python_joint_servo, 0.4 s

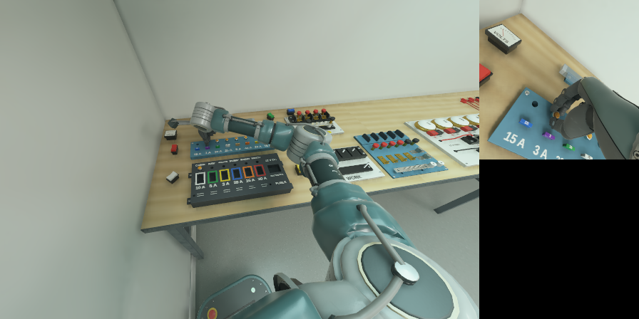R joints 71 34 -73 87 39 -79 67, 666 -120 33, 1 0 -100, 97 -25 1, 7, tips 15 34 124, 24 56 125, 6 57 125, -10 40 63, -21 40 57. Torso joints 596. Base. Camera 124 -35 515, 60 -27 -75, -41 -91 0
arm.servo_j([1.233, 0.593, -1.271, 1.526, 0.687, -1.378, 1.167])
arm.gripper.move(0.007)
arm.move_thumb(0.015, 0.034, 0.124)
arm.move_index(0.024, 0.056, 0.125)
arm.move_middle(0.006, 0.057, 0.125)
arm.move_ring(-0.010, 0.040, 0.063)
arm.move_little(-0.021, 0.040, 0.057)
torso.move(0.596)
base.move(0.000, 0.000, 0.000)

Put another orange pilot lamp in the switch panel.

arm.servo_j([1.267, 0.602, -1.246, 1.560, 0.714, -1.434, 1.155])
arm.gripper.move(0.000)
arm.move_thumb(0.015, 0.045, 0.121)
arm.move_index(0.023, 0.051, 0.123)
arm.move_middle(0.006, 0.051, 0.123)
arm.move_ring(-0.010, 0.040, 0.059)
arm.move_little(-0.021, 0.040, 0.054)
